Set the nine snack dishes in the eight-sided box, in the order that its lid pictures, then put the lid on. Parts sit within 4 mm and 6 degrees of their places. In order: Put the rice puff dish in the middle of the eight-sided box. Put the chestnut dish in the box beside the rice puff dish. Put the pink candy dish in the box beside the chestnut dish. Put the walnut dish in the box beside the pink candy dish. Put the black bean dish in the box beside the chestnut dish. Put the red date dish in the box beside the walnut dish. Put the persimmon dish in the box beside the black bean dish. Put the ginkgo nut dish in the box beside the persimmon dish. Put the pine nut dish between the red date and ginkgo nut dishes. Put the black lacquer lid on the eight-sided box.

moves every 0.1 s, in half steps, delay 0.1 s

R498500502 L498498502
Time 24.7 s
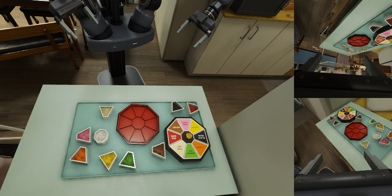C557 R449594387565568466448507415110e391528479 L561604404439567458559503419110e558529487

B503499495
B511495482
B522490464
B531485449
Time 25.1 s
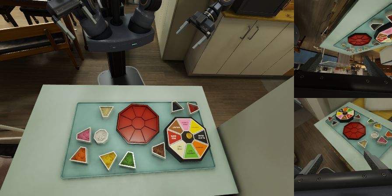C557 R447594386564568464446507416110e391528478 L559604401438566459557502418110e558529483

B537482438
B540481434
B540480433
B534483442
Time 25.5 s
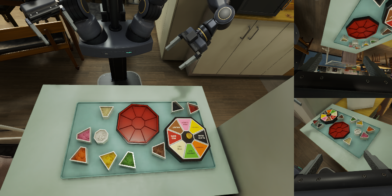C557 R428594374557568454432507427110e389528475 L541604369431566470542503409110e555529450

B528486451
B519491468
R503496506 B509496485
hold
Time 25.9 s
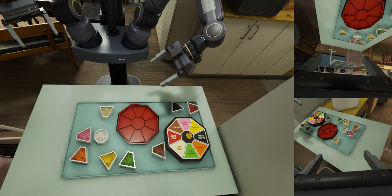C557 R410594366550568446422507437110e387528472 L521604345428567481528503404110e547529425

hold
hold
hold
hold
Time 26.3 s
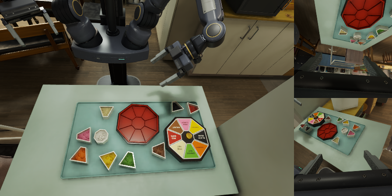C557 R411594367550568446422507437110e387528472 L522604345428567481528503404110e547529424

hold
hold
L496498498496504496466
L491500491489512493500
L482500481479522488500
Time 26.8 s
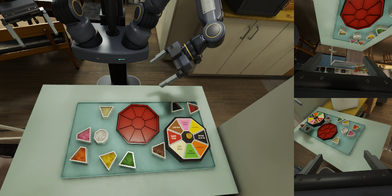C557 R411594367550568446422507437110e387528472 L521604344429567481526500403110e547529424

L474500474471530484500
L469500471466534483500
L469500467464536481500
L467500465462540479500
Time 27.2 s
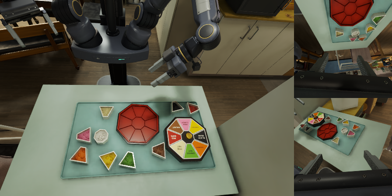C557 R411594367550568446422507437110e387528472 L517605339432571482507481402076e547530420

L465500465462540479500
L463500467462540479500
L465500469464540479500
L465500469464540481500
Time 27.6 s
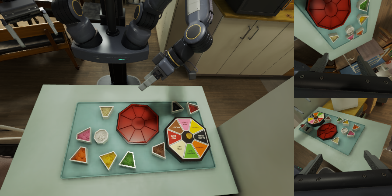C557 R411594366550568446422507437110e387528472 L509605332437576481474457414076e545531415

L463500467464540481500
L463500467464542479500
L459498465464542479500
L461498467464542479500
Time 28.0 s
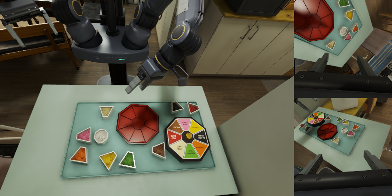C557 R411594366550568446422507437110e387528472 L502605324443579479444443440076e543533410

L459498467464542479500
L459498469464542481500
L457500470466542481500
L459500469466542479500
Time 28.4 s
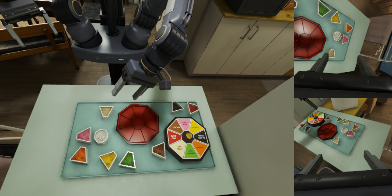C557 R411594366550568446422507437110e387528472 L492605316448582475420443481076e540535405

L457498470466542479500
L455498472466544479500
L455498472466542479500
L457498472468540481500
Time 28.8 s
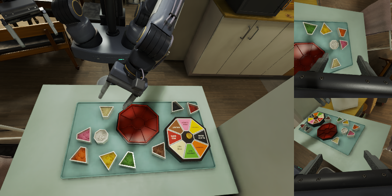C557 R411594366550568446422507437110e387528472 L483606309452583470412457521076e537537399

L458498474468540481500
L456498474468540479500
L454498476468542479500
L458504478470538480500
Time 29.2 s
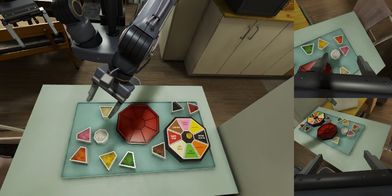C557 R411594366550568446422507437110e387528472 L474605304455582466417476551076e532540394

L464510483475530484500
L475514488483522487500
L483512491487516491500
L492508497494508497500
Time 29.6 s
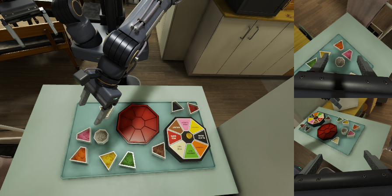C557 R410594366550568446422507437110e387528472 L466608299457581461431498573076e528542389

hold
L500498504500500500500
hold
hold
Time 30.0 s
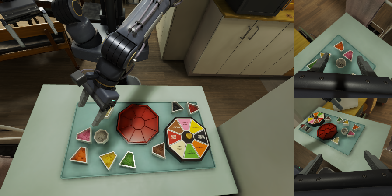C557 R411594366550568446422507437110e387528472 L465609299456581461433500574076e528543389

R500504502 L502504502
R500514502e500516498 L502514502e504518498
R502526502e500530500 L502526502e502532500
R502536502e500540500 L500536502e500540500
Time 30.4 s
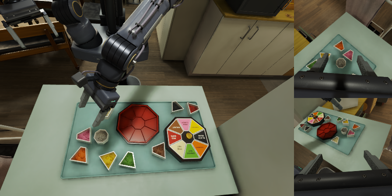C557 R410596367550568446422507437110e387529472 L465611299457581461433500574076e528544388

R500544502e500542498 L500544502e500542500
R500552502e497542494 L500552502e502546498
R500552502e498542496 L500552502e502546498
R502546502e500542498 L500544502e500544498
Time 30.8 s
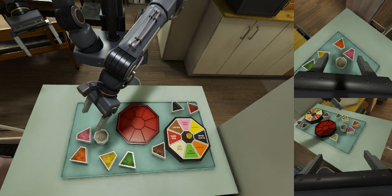C557 R410607366550568446422507437110e387538471 L465621299457581461433500574076e528553388

R500540502e500542500 L500538502e500542500
R500538504e500542500 L502536502e500542500
R500538502e500542500 L502538502e500542500
R500540502e500542498 L500540502e500542500
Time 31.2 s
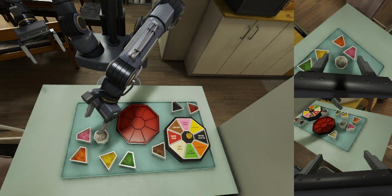C557 R410615367550568446422507437110e387547471 L465629299457581461433500574076e528562388

R502540502e500542500 L500540502e500542500
R502540502e500540500 L500540502e500542500
R500540502e500540498 L500540502e500542500
R500538502e500542500 L500538502e500542500
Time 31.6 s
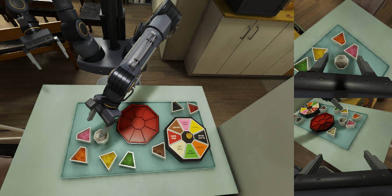C557 R411624366550568446422507437110e387556471 L465638299456581461433500574076e528571388

R500540502e500542500 L500540502e500542500
R500540502e500542500 L502540502e500542500
R500540502e500542500 L502540502e500542500
R502540502e500542500 L500540502e500542500
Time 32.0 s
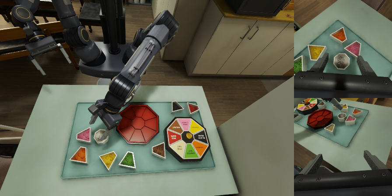C557 R410634366550568446422507437110e387565471 L465648299456581461433500574076e528580388

R502540502e500542500 L500538502e500542500
R500538502e500542500 L500538502e500542500
R500534502e502542502 L500532502e500540502
R500524502e502538504 L500524502e500536502
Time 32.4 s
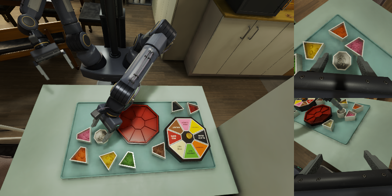C557 R411641366550568446422507437110e387574471 L465656299456581461433500574076e528589388

R500512502e502522502 L500510502e500520502
Le500506500
hold
hold
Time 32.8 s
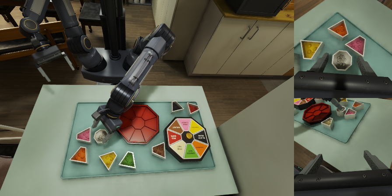C557 R410644366550568446422507437110e387579472 L465659299456581461433500574076e528594389

hold
hold
L502520502
L502538500
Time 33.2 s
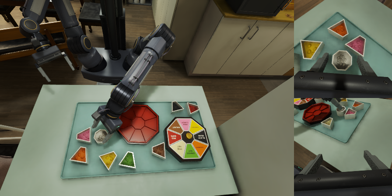C557 R410645367550568446422507437110e387579472 L465659299456581461433500574076e528594388

L502542500
L502534502
L502524502
L502516502
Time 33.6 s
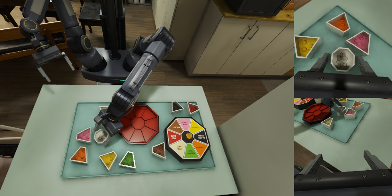C557 R410645366550568446422507437110e387579472 L465667299456581461433500574076e529596386

hold
hold
hold
L500498502498500500460
L500498502498500500460
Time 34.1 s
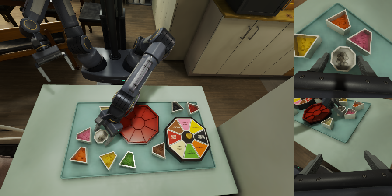C557 R410645367550568446422507437110e387579472 L466669299457581461433500574076e529596386

L500498502500500500460
hold
L500500502500500500460
L500500502500500500490
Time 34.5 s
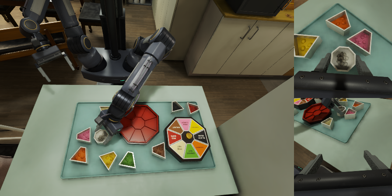C557 R410645367550568446422507437110e387579472 L466669299456581460433500574061e529596386

L500484502500500500490
L500456502500500500490
L506434505
L521432512
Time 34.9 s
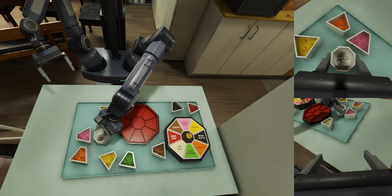C557 R410645366550568446422507437110e387579472 L466667299457581461433500574060e529595387

L542450520500498500500
L563472531
L580490539500498500500
L590496544500496500500
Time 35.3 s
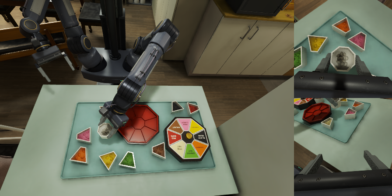C557 R410645367550568446422507437110e387579472 L473655303457581460432500573060e533590394

L592498546
L594500548500498500500
L590506546500498500500
L580516541500498500500
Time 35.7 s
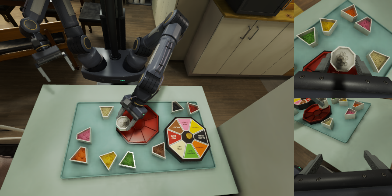C557 R411645367550568446422507437110e387579472 L490655311458581459431500572060e544586407

L561522531500498500500
L542520522
R500498502 L523514514
L511506507
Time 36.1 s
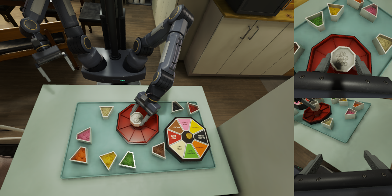C557 R411645367550568446422507437110e387579472 L506658318458581458430500571060e550585414

hold
hold
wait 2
L500496502
hold
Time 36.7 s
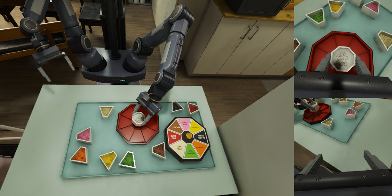C557 R411644367550568446422507437110e387579472 L508660319458581458430500571060e551585415

hold
hold
L500510500
L502522500500502500500
L502526500
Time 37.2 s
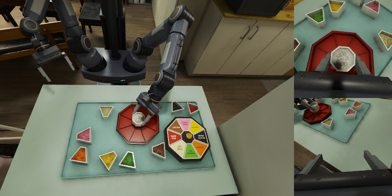C557 R411644367550568446422507437110e387579472 L508661319458581458430500571060e551585415

L500522502
L500518502
L500512502
L500508502
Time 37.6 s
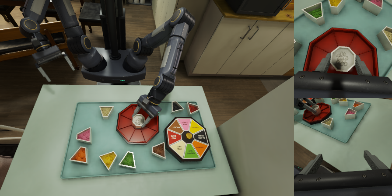C557 R411644367550568446422507437110e387579472 L508666319458581459430500572060e552587413

L500504502500500500516
L500502502
hold
hold
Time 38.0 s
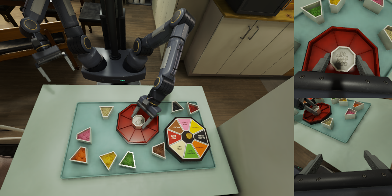C557 R411644367550568446422507437110e387579472 L508667319458581459430500572069e552587412

hold
hold
L500476502500500500460
L498452500500502500460
L487438489500504500460
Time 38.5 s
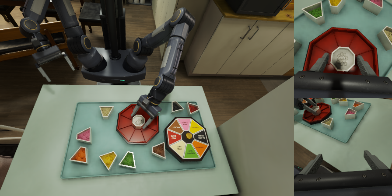C557 R411645366550568446422507437110e387579472 L508664319458581459430500572076e552587413

L476442474498508502460
L458464453498514502460
L444486437496520504468
L433498423496524504500
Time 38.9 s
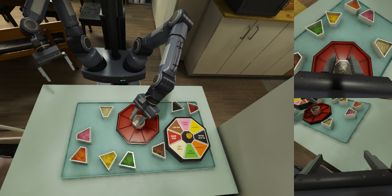C557 R411644367550568446422507437110e387579472 L501654312454580462436500577036e550587409

L429498418497526506500
L425496416495528506500
L425498416495528506500
L433504425496524504500
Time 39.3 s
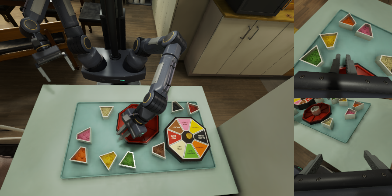C557 R411645366550568446422507437110e387579472 L486654294443577470453500588014e544600389

L442514435496520504500
L460516451496514504500
L475514468496508504500
L489504485
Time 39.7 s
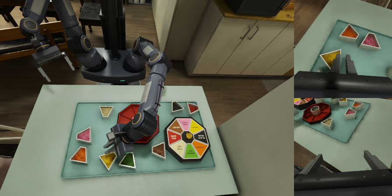C557 R411645366550568446422507437110e387579472 L475658281438575477465500594014e529617372

hold
hold
hold
hold
hold
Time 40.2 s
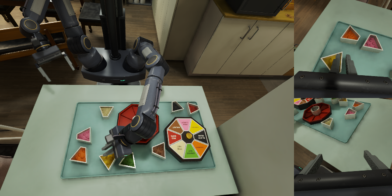C557 R411645367550568446422507437110e387579472 L474658280437574477466500594014e527619370

L504514500
L504530500
L504536500
L502526500
L500518502
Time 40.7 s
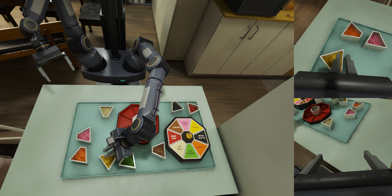C557 R411645366550568446422507437110e387579472 L475663280437574477466500594014e528621370

L500512502500500500486
hold
hold
hold
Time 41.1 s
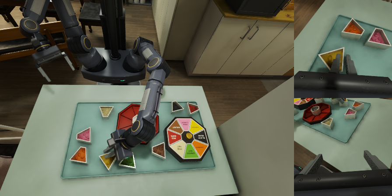C557 R411645367550568446422507437110e387579472 L475666280437574477466500594014e529622370

hold
hold
L500494502
L500470502
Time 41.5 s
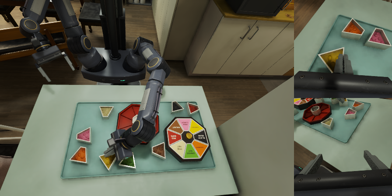C557 R411645367550568446422507437110e387579472 L475666280437574477466500594002e529622370

L502442502500498500500
L506432505500490500500
L513438509500478500500
L521458514500460500500
